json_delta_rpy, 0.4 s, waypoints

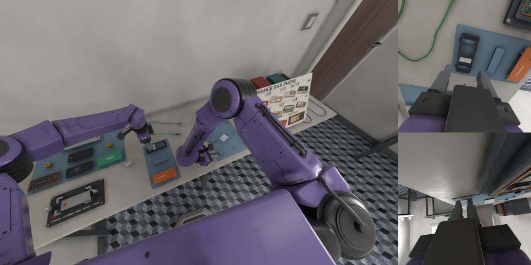R 398 -198 877, 10 -76 -64, 99 13 0, 15. L 551 125 927, 0 0 -100, -99 -13 0, 62. Base. Head -17 54. Camera 120 -21 1532, 56 -17 -81, -29 -96 0

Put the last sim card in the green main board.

{"right": {"position": {"x": -0.3, "y": 0.0, "z": 12.7}, "rotation": {"roll": -0.1, "pitch": 0.1, "yaw": -0.1}, "grip": 0.14}, "left": {"position": {"x": -0.3, "y": 0.1, "z": 0.2}}, "base": {"forward": 0.2, "left": 0.0, "turn_left": 0.0}}
